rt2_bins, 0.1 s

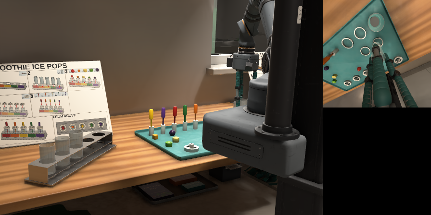R 454 -390 107, 0 1 -100, -4 -100 -1, 39. Base. Camera -497 865 445, 73 -64 -23, -65 -76 2

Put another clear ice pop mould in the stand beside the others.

0 132 148 134 128 128 128 187 128 128 128
